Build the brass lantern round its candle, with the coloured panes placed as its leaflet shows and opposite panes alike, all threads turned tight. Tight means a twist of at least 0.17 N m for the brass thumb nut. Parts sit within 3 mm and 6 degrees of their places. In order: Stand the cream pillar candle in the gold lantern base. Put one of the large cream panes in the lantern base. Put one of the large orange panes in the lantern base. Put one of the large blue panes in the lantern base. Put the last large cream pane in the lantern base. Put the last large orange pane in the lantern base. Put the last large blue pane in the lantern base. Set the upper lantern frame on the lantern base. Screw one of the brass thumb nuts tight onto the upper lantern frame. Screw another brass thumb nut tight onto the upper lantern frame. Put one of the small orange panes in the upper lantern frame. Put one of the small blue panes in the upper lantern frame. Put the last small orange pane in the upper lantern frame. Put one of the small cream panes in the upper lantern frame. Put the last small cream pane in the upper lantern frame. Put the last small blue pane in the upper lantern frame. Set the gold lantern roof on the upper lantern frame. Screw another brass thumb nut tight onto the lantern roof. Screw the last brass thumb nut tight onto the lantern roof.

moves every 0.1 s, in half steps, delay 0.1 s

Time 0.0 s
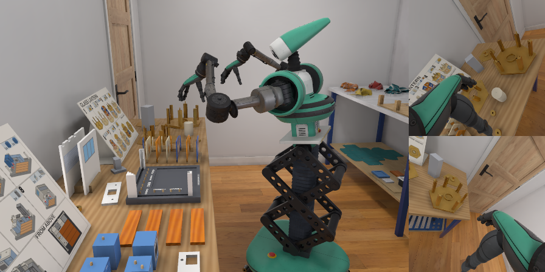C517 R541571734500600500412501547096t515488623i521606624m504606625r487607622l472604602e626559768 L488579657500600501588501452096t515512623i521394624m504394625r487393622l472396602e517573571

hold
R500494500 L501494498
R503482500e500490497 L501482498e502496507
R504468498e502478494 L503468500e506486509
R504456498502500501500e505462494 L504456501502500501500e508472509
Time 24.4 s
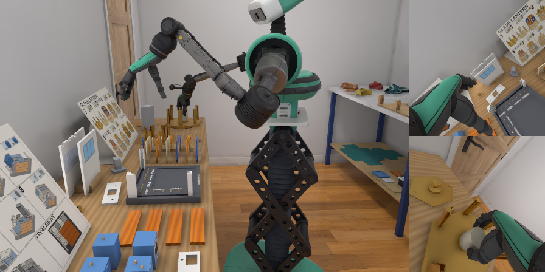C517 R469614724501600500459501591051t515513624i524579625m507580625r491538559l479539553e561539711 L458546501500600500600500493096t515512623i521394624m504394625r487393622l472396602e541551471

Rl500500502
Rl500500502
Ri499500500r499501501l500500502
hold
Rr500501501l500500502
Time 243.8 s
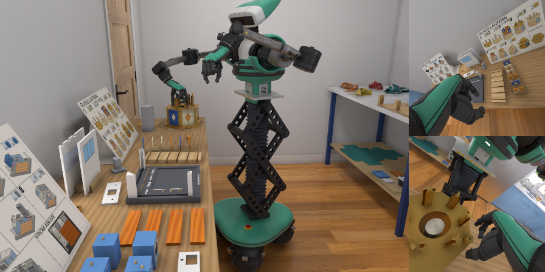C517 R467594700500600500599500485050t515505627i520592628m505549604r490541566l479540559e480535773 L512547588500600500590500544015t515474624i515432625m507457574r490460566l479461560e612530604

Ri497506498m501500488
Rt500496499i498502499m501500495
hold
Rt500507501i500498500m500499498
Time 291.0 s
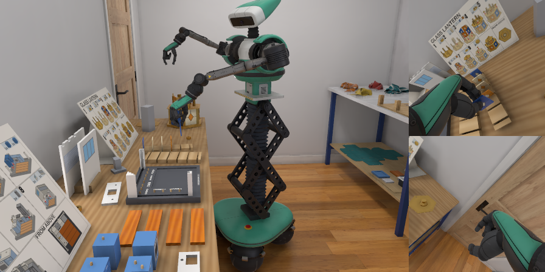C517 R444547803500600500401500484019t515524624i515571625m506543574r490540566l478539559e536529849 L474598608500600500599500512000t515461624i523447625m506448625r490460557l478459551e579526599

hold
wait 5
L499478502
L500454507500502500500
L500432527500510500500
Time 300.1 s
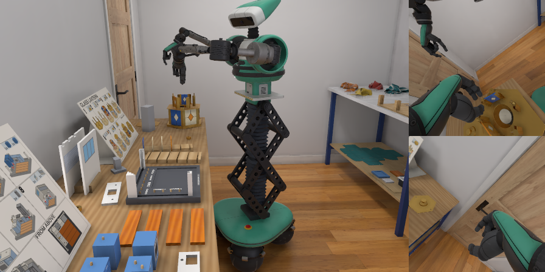C517 R444548803501600500401501484019t515524624i515571625m506543574r490540566l478539559e536529849 L469567726498600506511506401017t515469624i524437626m507437626r490460566l479461559e523521634

L503512380497454498500
L505516384498454499500
L502522384498454499500e577494437
L497526383497456498500e570496450
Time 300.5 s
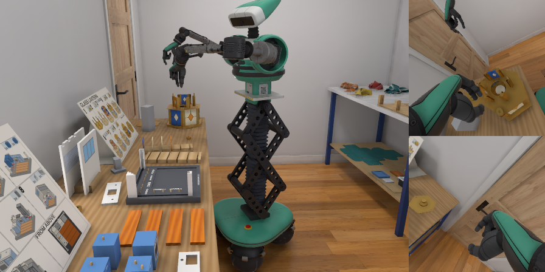C517 R444547803500600500401500484019t515524624i515571625m506543574r490540566l478539559e536528849 L468568700496600505545506411017t515469624i524437626m507437626r490460566l479461559e539518617

L496526382497456498500e566500459
L496526382498456496500e565504463
L493526382498454499500e560508470
L492524384498454499500e551502478
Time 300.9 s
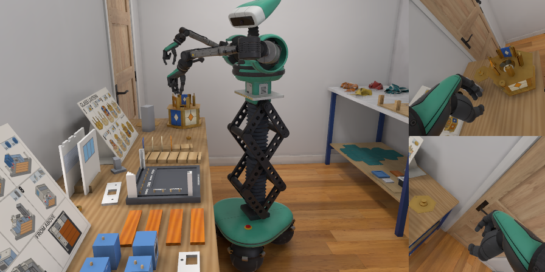C517 R444547803501600500401500484019t515524624i515571625m506543574r490540566l478539559e536528849 L467574674497600503572504431017t515469624i524437626m507437626r490460566l479461559e554518607

L495526384497456498500
L493524382497456498500
L493524382498454499500
L493526382498454499500
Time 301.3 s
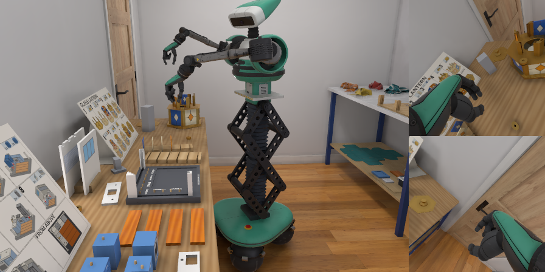C517 R444547803500600500401500484019t515524624i515571625m506543574r490540566l478539559e536528849 L465579648498600501591503459017t515469624i524437626m507437626r490460566l479461559e564520602

L493528382500456497500e525506494
L495530384498456496500e512502497
L493540390497458498500
L494554401498462499500
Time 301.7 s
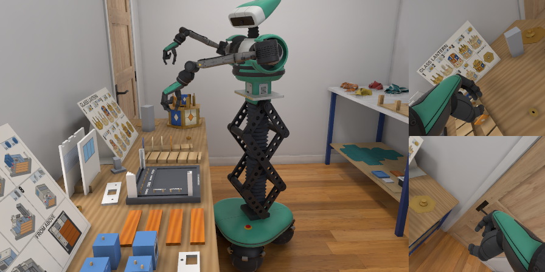C517 R444547803500600500401500484019t515524624i515571625m506543574r490540566l478539559e536528849 L464585622499600501600501492017t515469624i524437626m507437626r490460566l479461559e570522601

L496570432498474499500
L499578464498486499500
L500568487499494502500
L500546497499498502500
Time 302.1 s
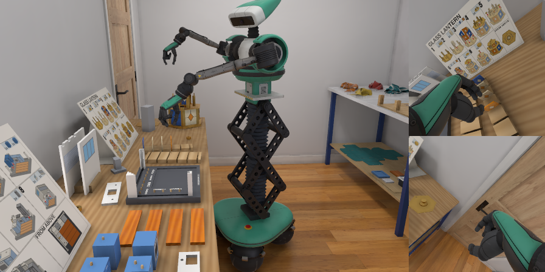C517 R444547803500600500401500484019t515524624i515571625m506543574r490540566l478539559e536528849 L463599607501600500599499512017t515469624i524437626m507437626r490460566l479461559e568526601

L500522503
L500506503
hold
L500500500
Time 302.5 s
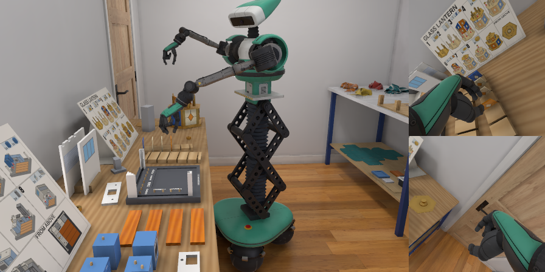C517 R444547803500600500401500484019t515524624i515571625m506543574r490540566l478539559e536528849 L463605606500600500599500513017t515469624i524437626m507437626r490460566l479461559e567528601

hold
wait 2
L500510500e496494502
Re500502500 L502522501
L500530500
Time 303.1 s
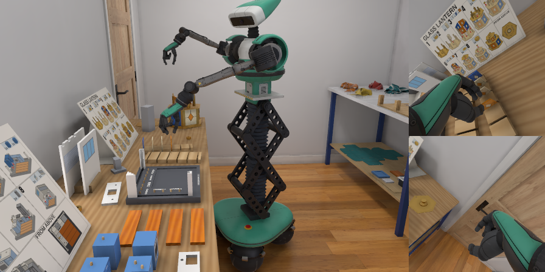C517 R444547803500600500401500484019t515524624i515571625m506543574r490540566l478539559e536527849 L463606606500600500599500513017t515469624i524437626m507437626r490460566l479461559e566528601

L502538501
L500530500
L502528501
L500516500
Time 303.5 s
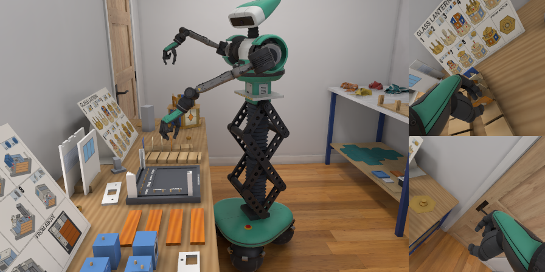C517 R444547803500600500401500484019t515524624i515571625m506543574r490540566l478539559e536528849 L463613607500600500599500513017t515469624i524437626m507437626r490460566l479461559e564530602

hold
hold
hold
Lt500496501i500506500m500506500
hold
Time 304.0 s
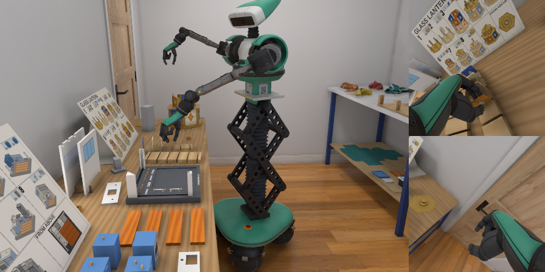C517 R444547803500600500401500484019t515524624i515571625m506543574r490540566l478539559e536528849 L463616607500600500599500513017t515469624i524437626m507437626r490460566l479461559e564531602

Lt500495500i500506500m500506500
Lt500494500i500506500m500506500
Lt500494500i500506500m500506500
Lt500495500i500506500
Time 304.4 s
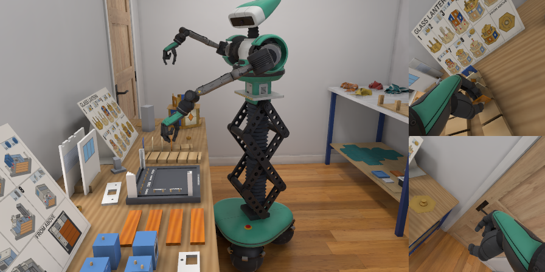C517 R444547803500600500401500484019t515524624i515571625m506543574r490540566l478539559e536528849 L463616607500600500599500513005t515464625i524444626m507445626r490460566l479461559e564531602

L500490500t500495498i499503498m499503498
L500474500t501488495i498505497m499506496r500499498l500500498e504484498
L500452500t502480492i497508496m499509495r500500497
L500436500t503479491i498509496m499509495l501500497
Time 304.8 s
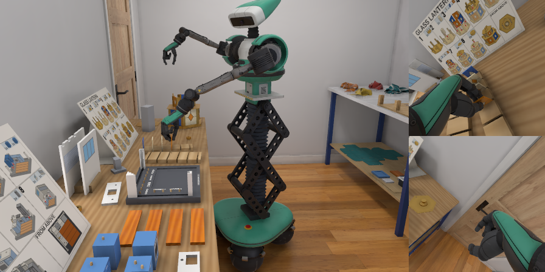C517 R444547803500600500401500484019t515524624i515571625m506543574r490540566l478539559e536528849 L463613607500600500599500513000t515462625i524447625m506447626r490460566l479461559e564530602

L502434501i498510496m499510495r500500497
L502442501t502481492r500500497l501499497
L500462500r500500497
L498482499r500500497l500500498
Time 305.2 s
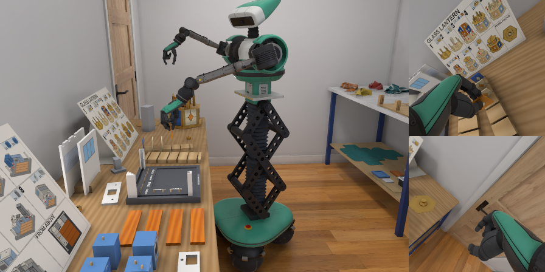C517 R444547803500600500401500484019t515524624i515571625m506543574r490540566l478539559e536528849 L463600607500600500599500513000t515461624i524447625m507447625r491460562l479461556e568526601

Lr500500497l500500498
L500500500500502500500
hold
Lr499499498l500499499
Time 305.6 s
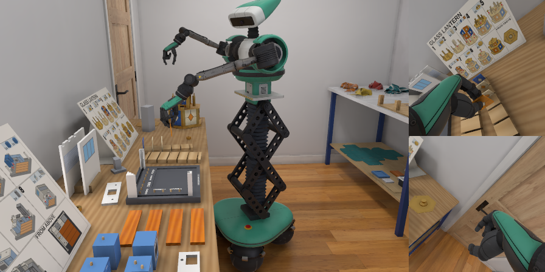C517 R444547803500600500401500484019t515524624i515571625m506543574r490540566l478539559e536528849 L463598607500600500599500512000t515461624i524447625m507447625r491460558l479460553e568526601

Lr499502500
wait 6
L500498500
hold
hold
L502480501
L501458506500504500500
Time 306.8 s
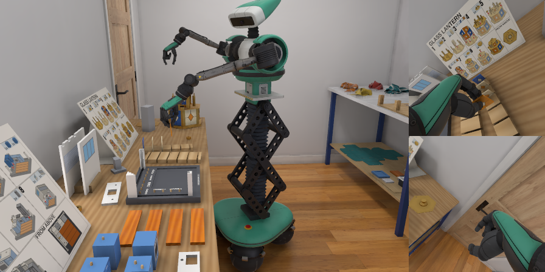C517 R444547803500600500401500484019t515524624i515571625m506543574r490540566l478539559e536528849 L463598607500600500599500512000t515461624i524447625m507447625r490462558l479459552e568526601

L502434524500514500500
Re499500502 L506422545500528500500e513476500
L509428569500544500500
L513442587502554501500
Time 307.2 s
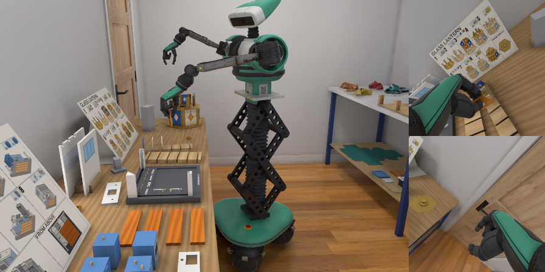C517 R444547803500600500401500484019t515524624i515571625m506543574r490540566l478539559e536528849 L464585612500600500600500501000t515461624i524447625m507447625r490462558l479459552e571522600

L514458595502560501500
L514468595502562501500
L514476595503562500500
L514478595503560500500e468492509
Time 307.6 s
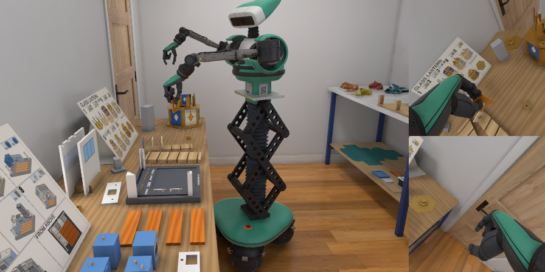C517 R444547803500600500401500484019t515524624i515571625m506543574r490540566l478539559e536528849 L467575631498600499592501460000t515461624i524447625m507447625r490462558l479459552e570521601

L513478597502560501500
L513478597502562501500
L515480596503562500500
L514478595503562500500
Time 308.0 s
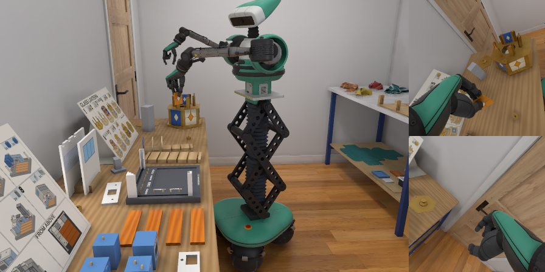C517 R444547803500600500401500484019t515524624i515571625m506543574r490540566l478539559e536528849 L470571652498600500565502424000t515461624i524447625m507447625r490462558l479459552e563520603

L513478597503560500500e440494527
L511478596503560500500e436494532
L512478594503560500500e434496538
L512478594503560500500e432498544
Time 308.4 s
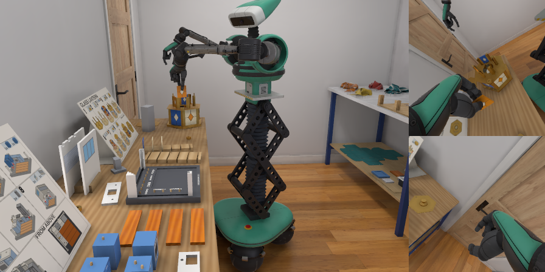C517 R444547803500600500401500484019t515524624i515571625m506543574r490540566l478539559e536528849 L473566673498600502524503403000t515461624i524447625m507447625r490462558l479459552e550519608

L514478595502560501500e428500553
L512478594502560501500e428496563
L512480594501560498500e426498572
L509480594501560498500e431496583
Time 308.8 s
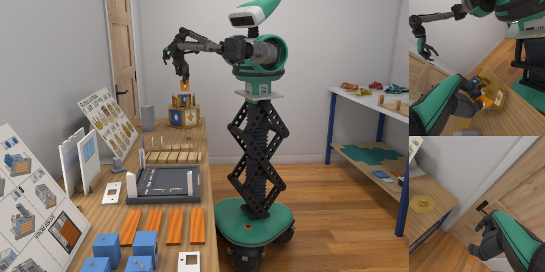C517 R444547803500600500401500484019t515524624i515571625m506543574r490540566l478539559e536528849 L476561693499600504479504402000t515461624i524447625m507447625r490462558l479459552e535519620

L509486594503560500500e435498591
L507492595503560500500e439500602
L509498594500558500500e447500611
L513504592500556500500e456502612
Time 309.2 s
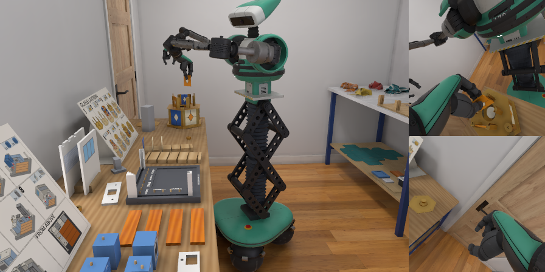C517 R444547803500600500401500484019t515524624i515571625m506543574r490540566l478539559e536528849 L478558714502600505438505422000t515461624i524447625m507447625r490462558l479459552e521518640

L514524578500548500500
L513546557500536500500
L508548529502520501500
L504542508
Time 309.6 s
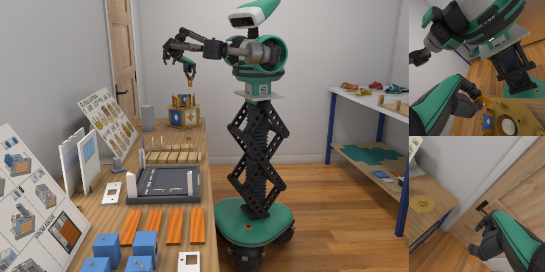C517 R444547803500600500401500484019t515524624i515571625m506543574r490540566l478539559e535529849 L481563731504600504414506448000t515461624i524447625m507447625r490462558l479459552e514521661

L501524498500502500500
L501506498500500500500
hold
hold
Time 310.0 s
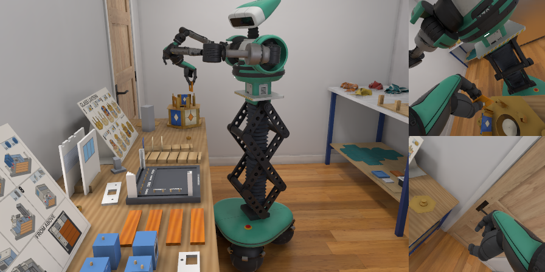C517 R444547802500600500401500484019t515524624i515571625m506543574r490540566l478539559e535529849 L482569732504600504413506452000t515461624i524447625m507447625r490462558l479459552e513524662

L500500500
hold
hold
hold
